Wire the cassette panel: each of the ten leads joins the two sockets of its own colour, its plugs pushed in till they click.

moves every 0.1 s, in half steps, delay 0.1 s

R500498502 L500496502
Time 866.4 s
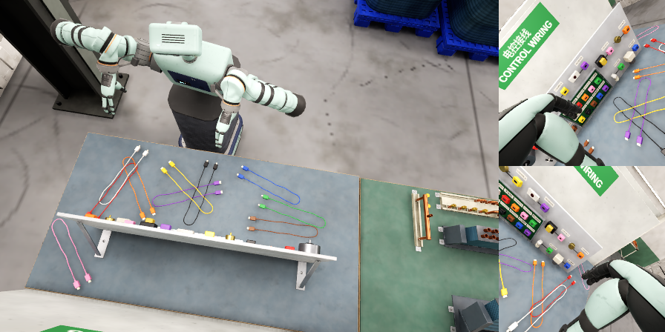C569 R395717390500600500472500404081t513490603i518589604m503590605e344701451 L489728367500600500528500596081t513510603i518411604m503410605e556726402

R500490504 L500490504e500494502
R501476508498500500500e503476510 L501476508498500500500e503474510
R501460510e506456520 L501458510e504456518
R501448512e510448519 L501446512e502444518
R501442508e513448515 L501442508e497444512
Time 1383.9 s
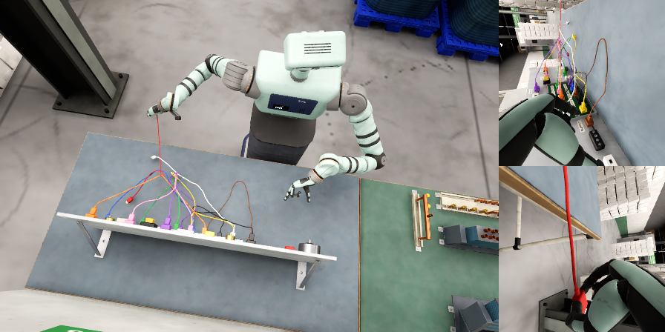C569 R398814439482587546407500463006t515527591i515553591m505538553e471774487 L568783321497571429600500496061t513510603i513411604m505463562e657776368

hold
Rt500520487
hold
hold
hold
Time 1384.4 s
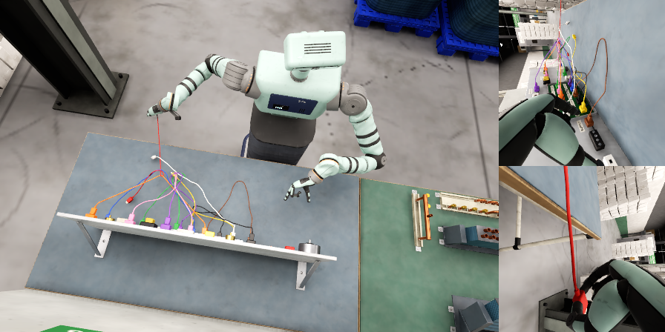C569 R398814439482587546407500463006t514527590i515553591m505538553e471774487 L568783321497571429600500496061t513510603i513411604m505463562e657776368

hold
hold
hold
hold
R501498506
R501498510
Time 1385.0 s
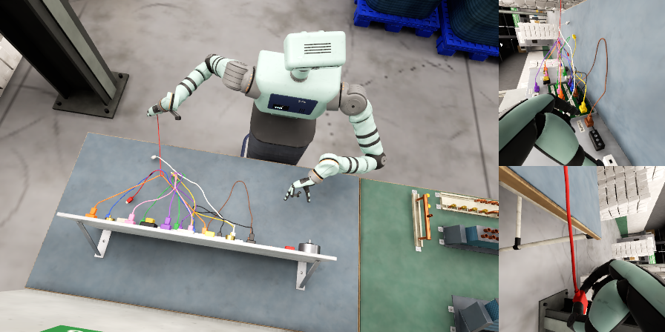C569 R398814439482587546407500463006t513527590i516553591m505538553e471774487 L568783321497571429600500496061t513510603i513411604m505463562e657776368

R501498514
R499500514
R499500514
R499500516
R497500516
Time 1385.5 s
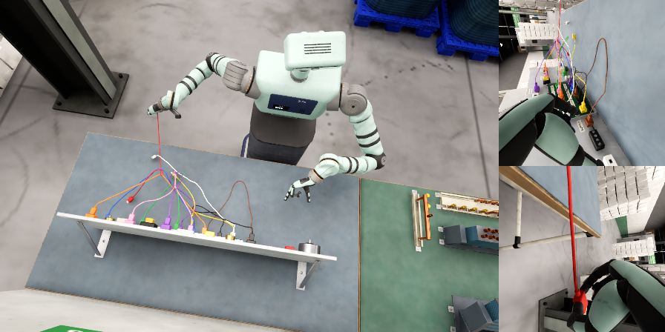C569 R398814441481587546407500463006t513527590i516553591m505538553e472773489 L568783321497571429600500496061t513510603i513411604m505463562e657776368

R498500518
R500500518
R500500518
R497500516
R497500516
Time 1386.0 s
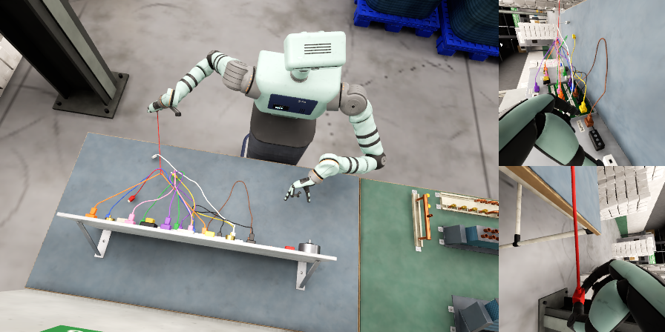C569 R397814445481587547407500463006t513527590i516553591m505538553e473771491 L568783321497571429600500496061t513510603i513411604m505463562e657776368

R500500518
R500500518
R500500518
R500500518
R498502518
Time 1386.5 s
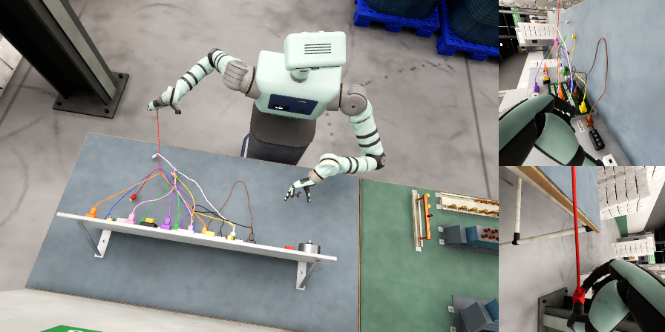C569 R397814447481587547407500463006t513527590i516553591m505538553e474770492 L568783321497571429600500496061t513510603i513411604m505463562e657776368

R498502518
R500500518
R500500518
R498502518
R498502518
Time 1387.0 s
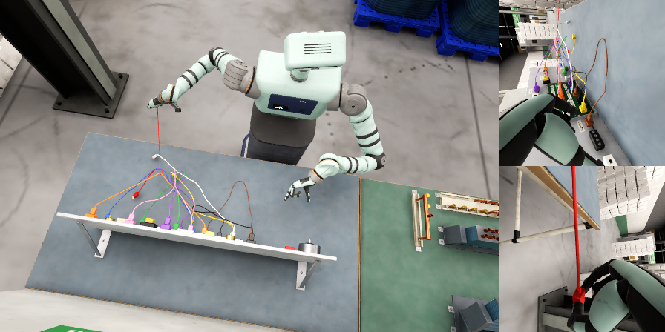C569 R396815450481587547407500463006t513527590i516553591m505538553e476769493 L568783321497571429600500496061t513510603i513411604m505463562e657776368

R500500518t503520489
R500500518
R498500518
R497500516
R499500516
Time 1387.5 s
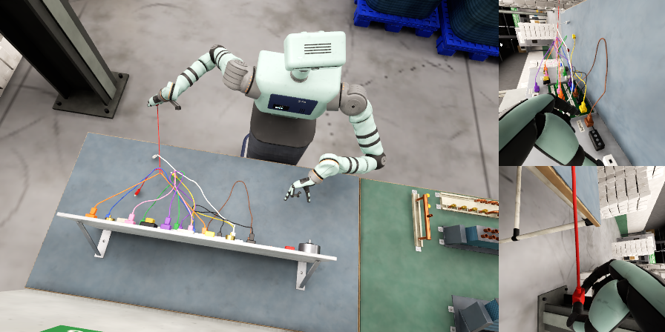C569 R396815454481586547407500463006t514527590i516553591m505538553e477767495 L568783321497571429600500496061t513510603i513411604m505463562e657776368

R500500518
R500498500
hold
hold
hold
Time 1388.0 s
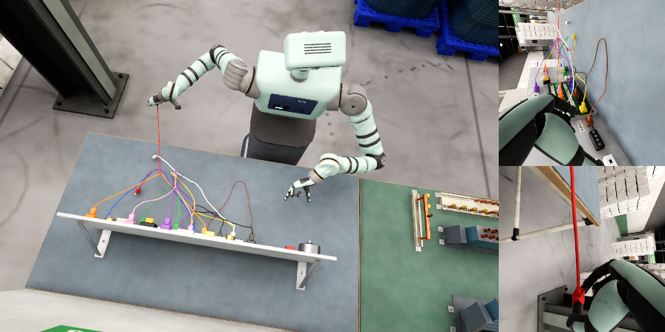C569 R396815454482586547407500463006t514527590i516553591m505538553e477767495 L568783321497571429600500496061t513510603i513411604m505463562e657776368

hold
hold
hold
hold
hold
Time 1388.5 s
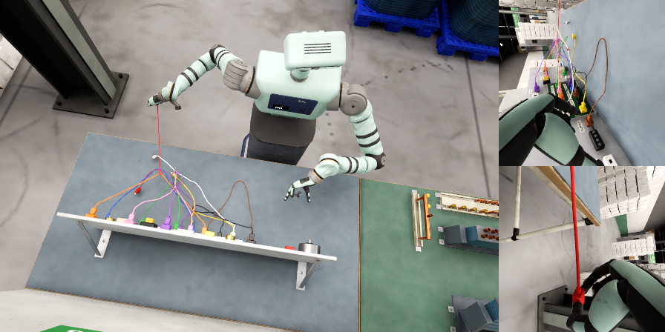C569 R396815454481586547407500463006t514527590i516553591m505538553e477767495 L568783321497571429600500496061t513510603i513411604m505463562e657776368

hold
Rt503522486i504479484
R501498506t504525483i505476481
R501498512t504527481i505475479
R499500516
R499500516
R499498516
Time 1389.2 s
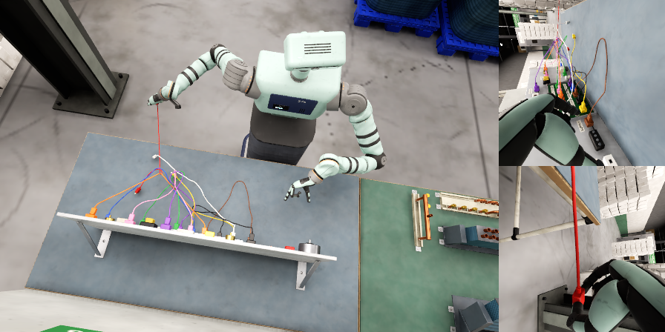C569 R396815455481587547407500463006t514527590i516553591m505538553e477766496 L568783321497571429600500496061t513510603i513411604m505463562e657776368

R500500518
R498502520
R498500520
R500500520
R500502520
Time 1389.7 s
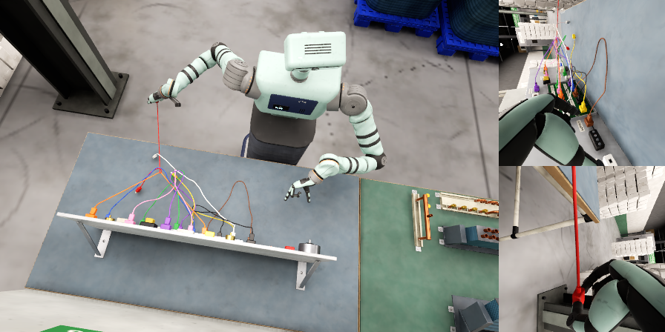C569 R395815458481587546407500463006t514527590i516553591m505538553e478765497 L568783321497571429600500496061t513510603i513411604m505463562e657776368

R498502522
R500498500
R502500496
hold
hold
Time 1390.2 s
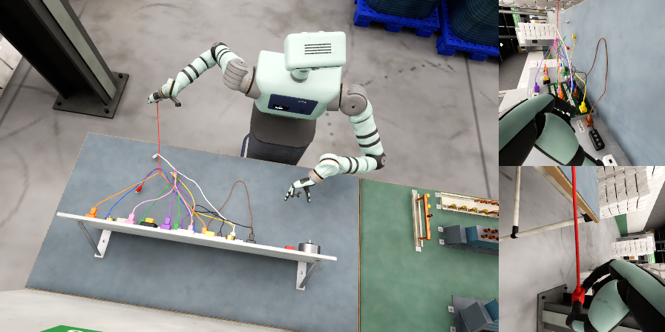C569 R395815458481587547407500463006t515527591i516553591m505538553e478765497 L568783321497571429600500496061t513510603i513411604m505463562e657776368

hold
hold
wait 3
R498498504t503525483i505476481 L489490507
R498494500t503524484i505477482 L473482514500502500500
R497488494t502523485i504477483 L452470522502506500500
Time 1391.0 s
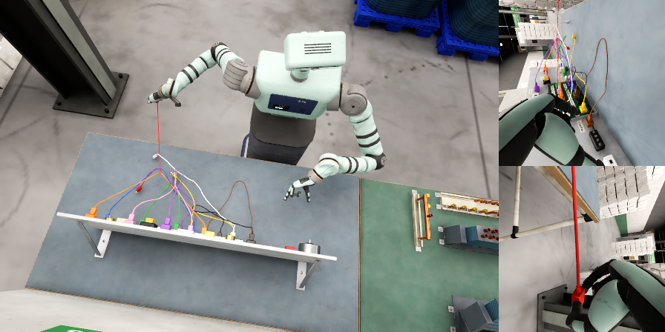C569 R395814458481586547407500463006t515527591i515553591m505538553e478765497 L566782322497571429600500495061t513510603i513411604m505463562e655777366

R497480490i505478484 L432460530502508500500
R495468488t502523486 L417454537502508500500
R493456491t502522486 L409450540502510500500
R492448495 L409448540502510500500e395478451
R492442499e488488501 L407448540504510502500e392474459
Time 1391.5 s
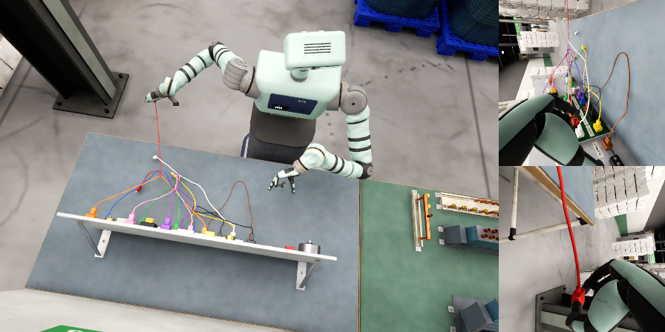C569 R394808455482587547407500463006t515527591i515553591m505538553e475763497 L547772329492572431599500489061t513510603i513411604m505463562e637774354

R492442501i505479485e494502497 L405456540504510502500e393472469
R492440503e490494499 L405466538502510500500e398472481
R494440501e486488501 L401476535502510500500
R494440501e487500493 L397484535502510502500e416448483
R492442501e485498493 L395490535502512502500e431414472
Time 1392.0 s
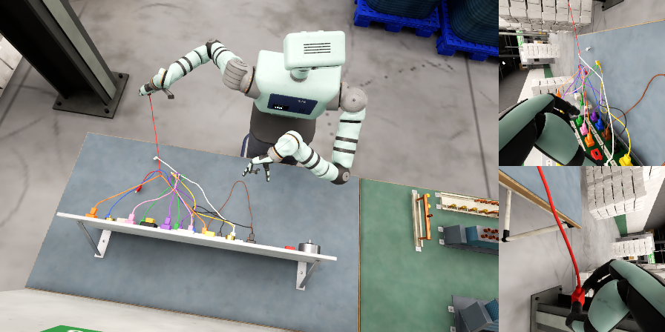C569 R391792455482587546407500463006t515526591i515552591m505538553e472761497 L519762339487574434598499480061t513510603i513411604m505463562e607766346

R492440499 L396492531504512502500e428412482
R494440499e478482498 L396492529504510502500e418444507
R494442499e477500488 L396490531502510502500
R492442499e475496488 L402490530502510502500e422462527
R492442499 L414494527502510502500e437440519
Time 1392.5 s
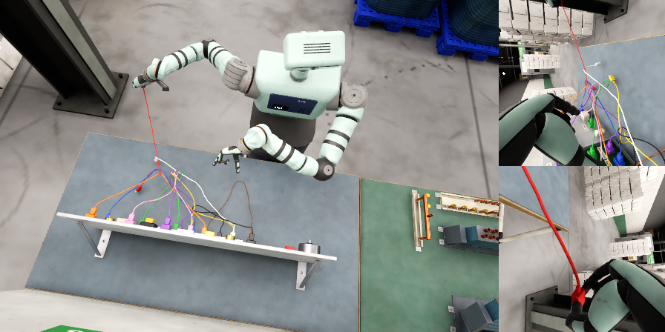C569 R389777454481587546407500463006t515526591i515552591m505538553e466758495 L489761348482576437596499471061t513510603i513411604m505463562e585748345

R494444499 L439494519502508502500e457438512
R496450498e479486494 L465492511e474456506
R500462500e483504487 L486494503e488478503
R500476500e489510489
R500488502
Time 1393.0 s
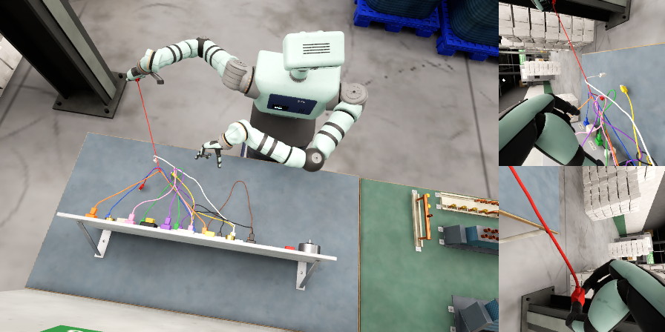C569 R387764453481587546407500463006t515526591i515552591m505538553e460754493 L474760352479577439594499467061t513510603i513411604m505463562e574735348

hold
L502496504
hold
hold
hold
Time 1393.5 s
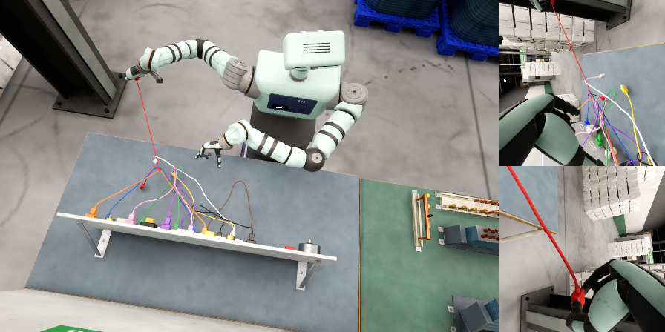C569 R387763453482586547407500463006t515526591i515552591m505538553e459755492 L474760352478577440594500466061t513510603i513411604m505463562e574735348

L504496502
hold
hold
hold
R502490502
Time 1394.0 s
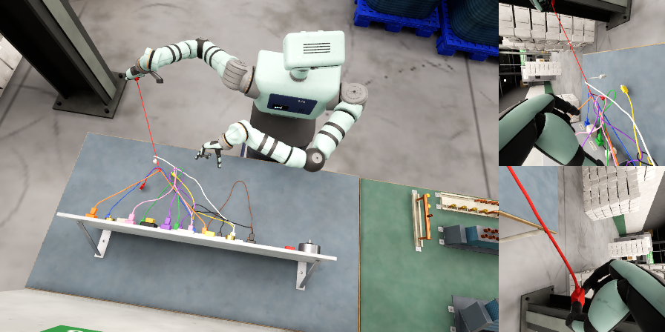C569 R387763453482586547407500463006t515526591i515552591m505538553e459755492 L474760352478577440594500466061t513510603i513411604m505463562e574735348

R500480498t501522486
R498468496
R497460494
R497452490e475474492
R495446488e468478483
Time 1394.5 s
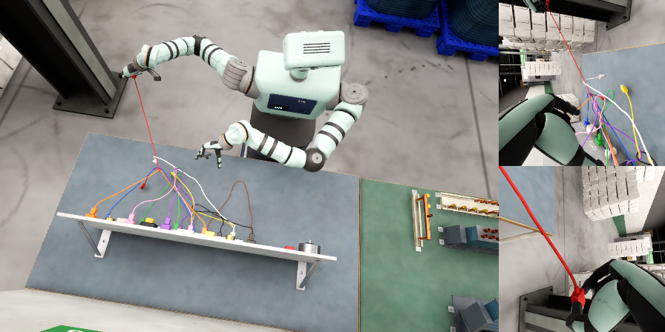C569 R386756451482586547407500463006t514527591i515553591m505538553e456750492 L474760352478577440594500466061t513510603i513411604m505463562e574735348

R495444488e468486479
R495444488e470476482
R495450490
R497454492
R500464496
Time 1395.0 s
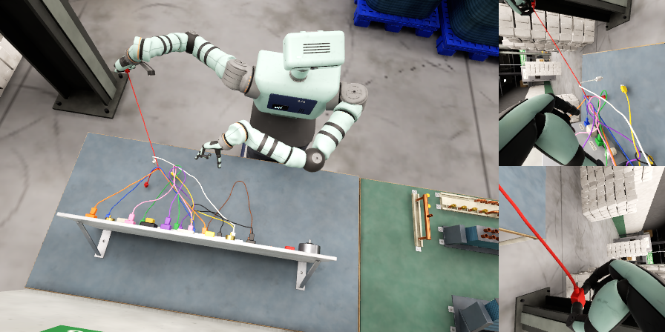C569 R384742447482587547407500463006t514527591i515553591m505538553e449742488 L474760352478577440594500466061t513510603i513411604m505463562e574735348

R500478500
R500488502
hold
hold
hold
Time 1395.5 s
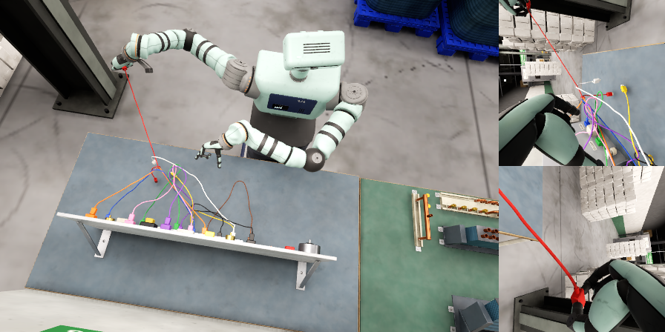C569 R383739446482587547407500463006t513527591i515553591m505538553e447738487 L474760352478577440594500466061t513510603i513411604m505463562e574735348

hold
hold
hold
hold
hold
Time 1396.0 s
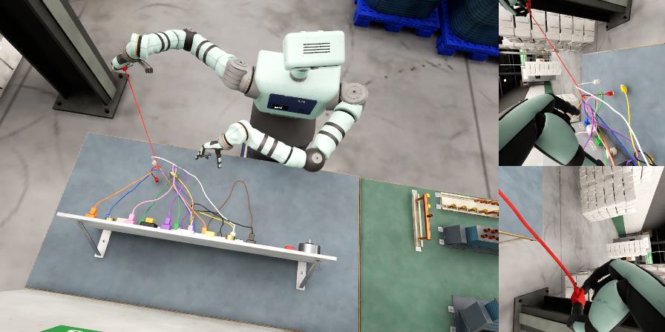C569 R383739446481586547407500463006t513527591i515553591m505538553e447738487 L474760352478577440594500466061t513510603i513411604m505463562e574735348

hold
hold
hold
hold
hold
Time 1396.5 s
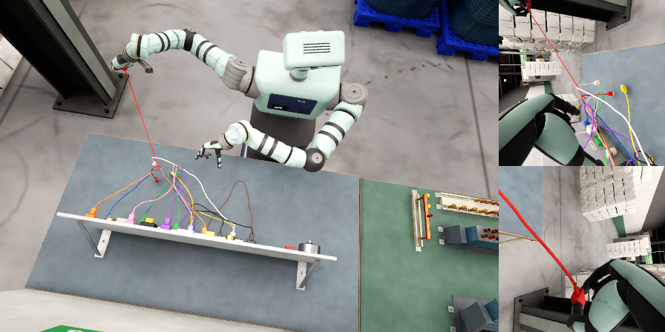C569 R383739446482586547407500463006t513527591i515553591m505538553e447738487 L474760352478577440594500466061t513510603i513411604m505463562e574735348

hold
hold
R504496504
R506502505
R508512505
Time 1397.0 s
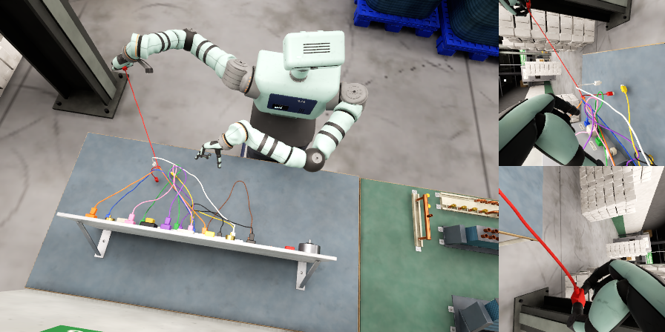C569 R384739446482586547407500463006t513527591i515553591m505538553e447738488 L474760352478577440594500466061t513510603i513411604m505463562e574735348

R515526507
R521538510
R525546512e525550508
R527550512e529556508
R527552512
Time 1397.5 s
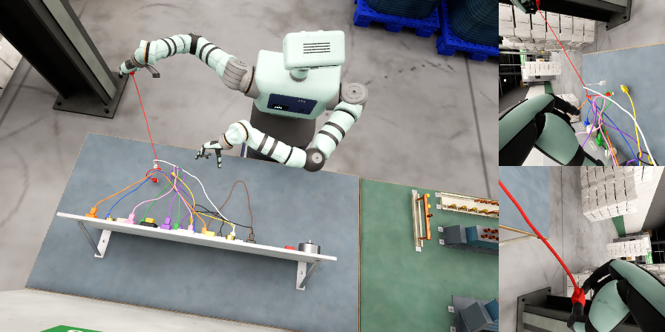C569 R389751448481586547407500463006t513527591i515553591m505538553e453749490 L474760352478577440594500466061t513510603i513411604m505463562e574735348

R529552512
R529554512
R527554512
R527552512
R527552510e542550496
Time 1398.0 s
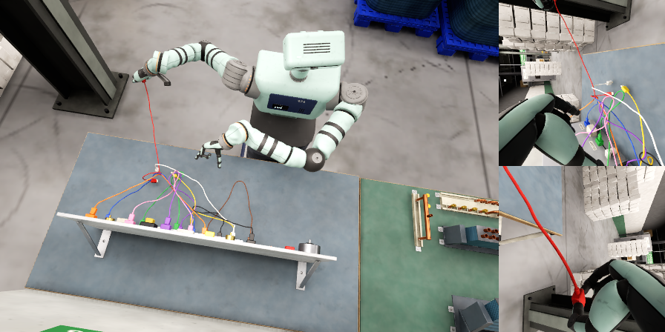C569 R395765451481586547407500463006t512527591i515553591m505538553e462759492 L474760352478577440594500466061t513510603i513411604m505463562e574735348

R524550504
R522548498 L502496502
R522548494
R523548492
R521546492
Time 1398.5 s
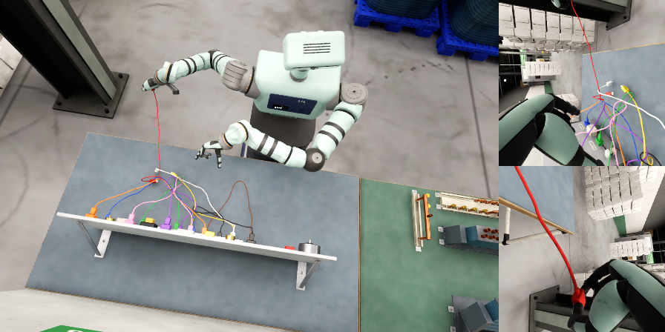C569 R401780451481586547407500463006t512527591i515553591m505538553e473770491 L474760352478577440594500466061t513510603i513411604m505463562e574735348

R521546490
R521546488
R521546490
R519542492
R518536494
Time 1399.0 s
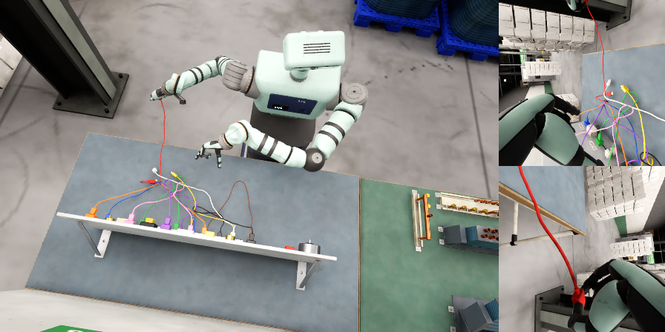C569 R406794448481586547407500463006t512527591i515553591m505538553e482778489 L474760352478577440594500466061t513510603i513411604m505463562e574735348

R514526495
R510514497
R504506500
hold
R502496502
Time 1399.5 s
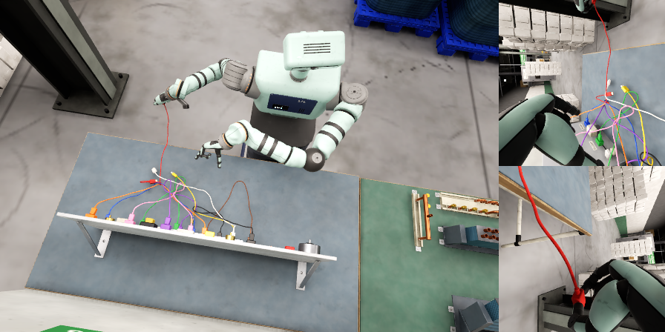C569 R409800446482587547407500463006t512527591i515553591m505538553e486781487 L474760352478577440594500466061t513510603i513411604m505463562e574735348

hold
hold
hold
R503508494
R507522485t505522486i505479485
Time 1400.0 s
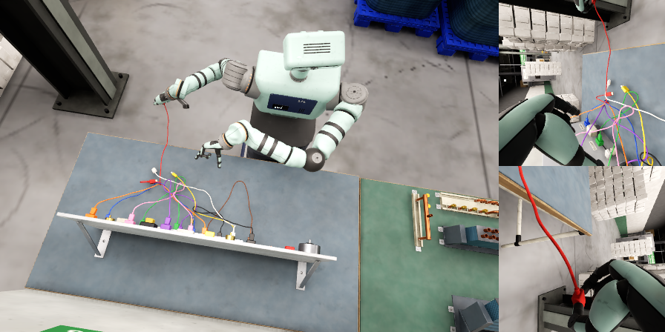C569 R409801446482587547407500463006t512527591i515553591m505538553e486781487 L474760352478577440594500466061t513510603i513411604m505463562e574735348

R508538477
R510548471500498500500
R507548465500496500500
R499542464498490500500
R480526460498474500500
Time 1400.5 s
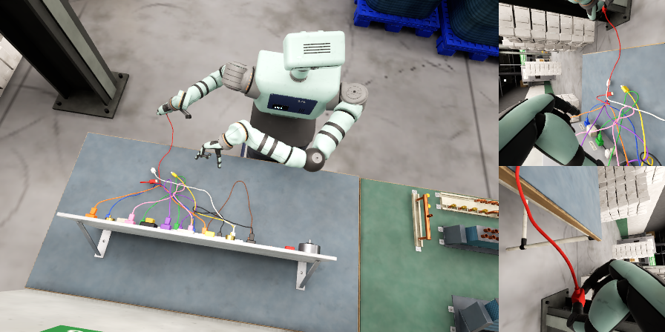C569 R410812438481586546408500461006t513527591i515553591m505538553e488786482 L474760352478577440594500466061t513510603i513411604m505463562e574735348

R462508453500458500500
R452498450500450500500
R448494450498448500500
R446494450498446500500
R447496448498444500500
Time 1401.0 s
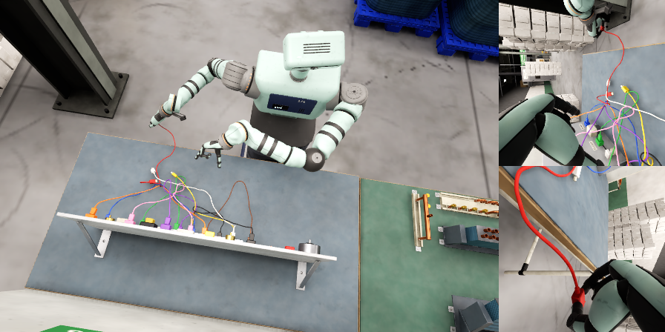C569 R397815424464586535432501427006t513527591i515553591m505538553e474778485 L474760352478577440594500466061t513510603i513411604m505463562e574735348

R447496448498444500500
R447498448498444500500
R447498448498444500500
R449498448498446498500
R450498450498448498500e409408446
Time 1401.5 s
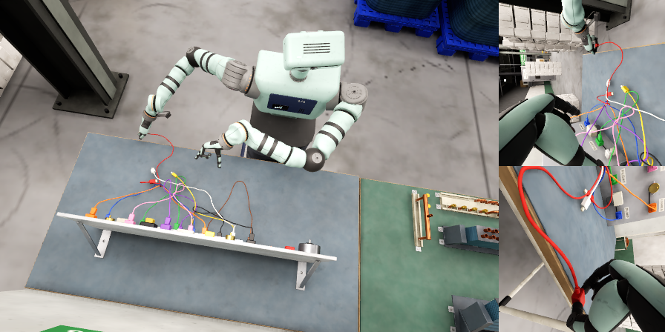C569 R382816408452587512479501402006t514527591i515553591m505538553e452760483 L474760352478577440594500466061t513510603i513411604m505463562e574735348

R446496454500452502500e434456437
R444496457500454502500
R450498452498450500500
R469506463496460500500
R484518479498478502500
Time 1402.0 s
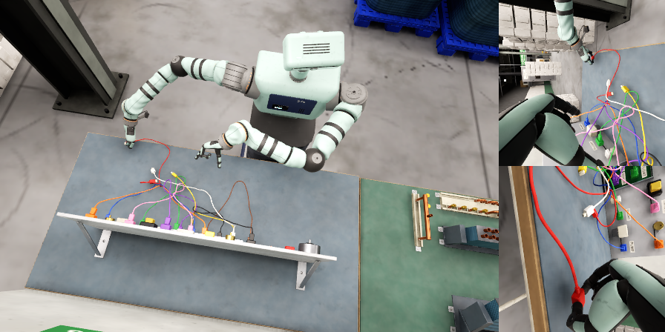C569 R368818394452587489524500403006t514527591i515553591m505538553e437756466 L474760352478577440594500466061t513510603i513411604m505463562e574735348

R495520492500492502500
R502514500t503519489i504482488
R504506502t501509496i502491496
Rt500499500i500500501
Ri500501500
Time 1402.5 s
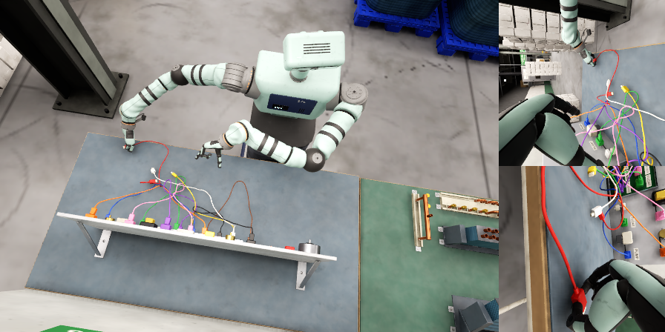C569 R367822392452587485530500405006t514526591i515553591m505538553e437763459 L474760352478577440594500466061t513510603i513411604m505463562e574735348

Rt500498500i499502500
R502498502t500498500i499503500
Rt500497500i499503500
hold
hold
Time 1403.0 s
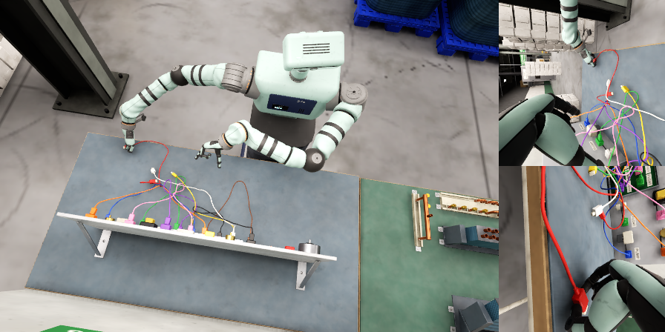C569 R366823392452587486530501405011t513523591i514556592m505538553e437763458 L474760352478577440594500466061t513510603i513411604m505463562e574735348

Rt500496500i500502500m500499504
Rt500497500m500500505
Rm500500505
R502494502i500502500m500500505
R502484502t500497500i499503500m500499504
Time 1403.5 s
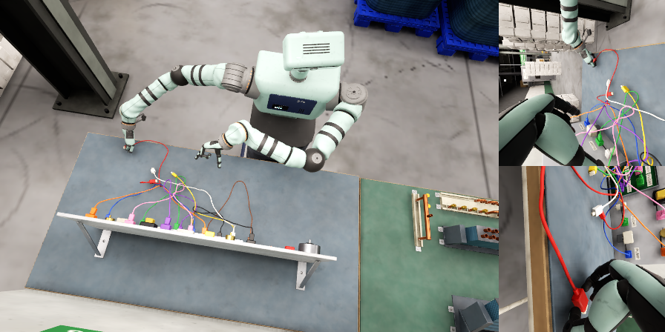C569 R366823392452587486530501404016t513520591i514558592m505537558e437763458 L474760352478577440594500466061t513510603i513411604m505463562e574735348

R502470502
R504456500500502500500m500500502
R508448499500506500500i500501500
R521456492500520500500e492448529
R535472483500536500500e484418525
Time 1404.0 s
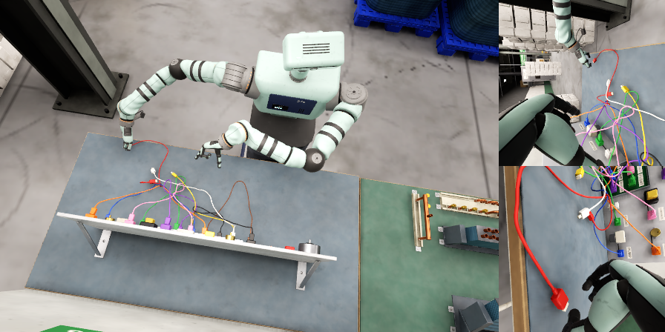C569 R367813392452587488525501403019t513517591i514561592m505537562e436757462 L474760352478577440594500466061t513510603i513411604m505463562e574735348

R540486478500540502500e474402502
R542494478498534500500e481430492
R544496478498530498500e504508506
R544496476498538498500e525582514
R544490474498548500500
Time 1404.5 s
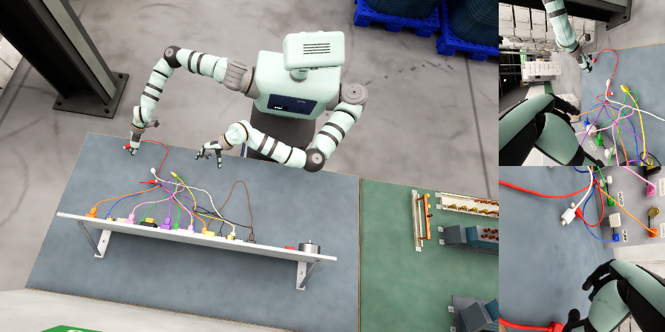C569 R378811386450587505492501400020t513517591i514562592m505537562e433742466 L474760352478577440594500466061t513510603i513411604m505463562e574735348

R548490474500552500500
R550490472500552500500
R550490472500552502500
R550492472500552502500
R550492472500552500500
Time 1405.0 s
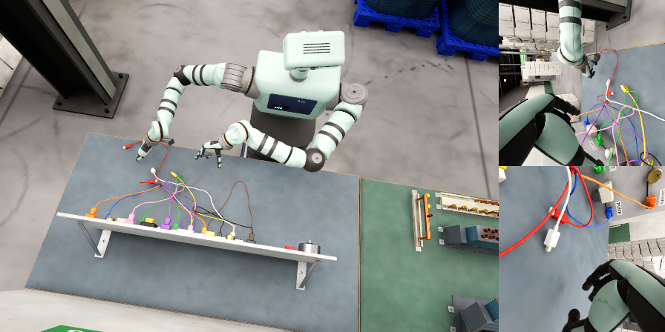C569 R392810379458587527446500416020t513517591i514562592m505537562e439765461 L474760352478577440594500466061t513510603i513411604m505463562e574735348

R550492474500552500500
R550492476500552500500
R550492474502552500500
R542492478502544500500
R533494485502532500500
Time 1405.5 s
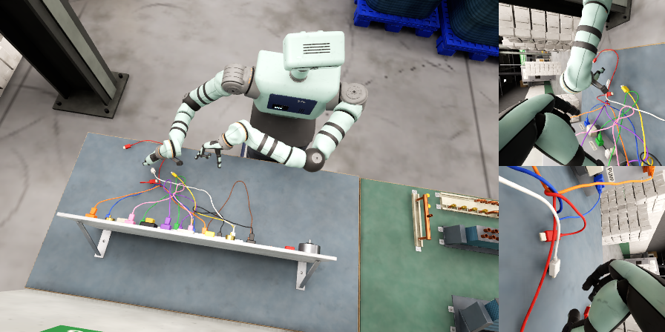C569 R406809372476587543413500451020t513517591i514562592m505537562e448785438 L474760352478577440594500466061t513510603i513411604m505463562e574735348

R519496492502518500500
R508496499
hold
hold
R496504494494496497500t500502500i500499500
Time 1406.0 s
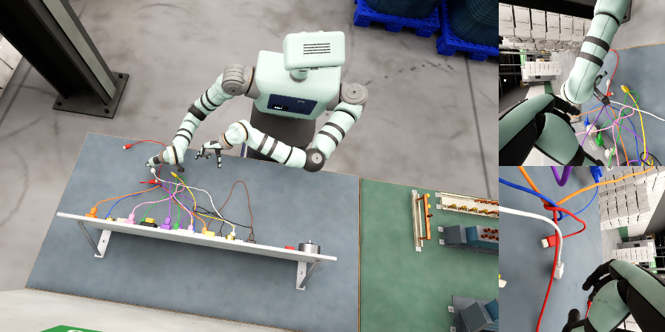C569 R409808370481587546408500462020t513517591i514562592m505537562e455791429 L474760352478577439594500466061t513510603i513411604m505463562e574735348

R489514483487492489500t500503499i500497499
R482526473478484482500t501510497i501490497m500500498
R477534468472480476500t500502499i500498499m499500500
R480536474474482478500t501509497i501492497m500500498
R486534481481488486500t500497501i499503501m500500501
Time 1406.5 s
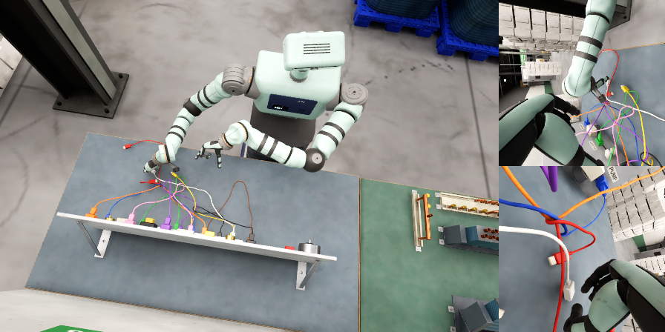C569 R404816363490595529413507450011t514523589i515556590m505537562e449787432 L474760352478577440594500466061t513510603i513411604m505463562e574735348

R493526491489494493500i499503502
R500518498
R502508500
R502500502t500502500i500497500
Rt501504500i501495500
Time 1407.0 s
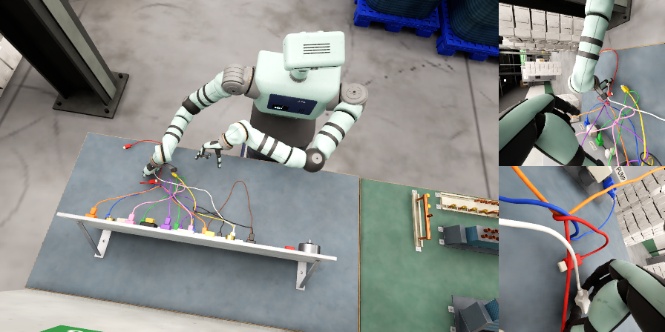C569 R403822361494597523416508446014t514521590i514558592m505537562e448785434 L474760352478577440594500466061t513510603i513411604m505463562e574735348

Ri501495500
Rt501503500i501495500
Rt500502500i500495500
Rt500499500i500499499
Rt500507497i501491495m500500499
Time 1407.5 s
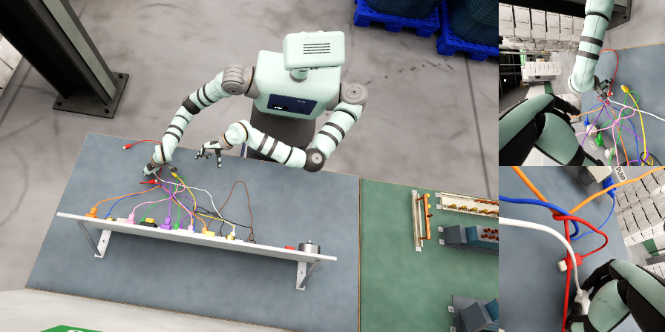C569 R403822361494597523416508446008t514524591i515552592m505537562e448785434 L474760352478577440594500466061t513510603i513411604m505463562e574735348

Rt502517492i504484490m500500497
Rt503522488i505479486
Rm500500497
Rm500500497
Rt502522487i505479485
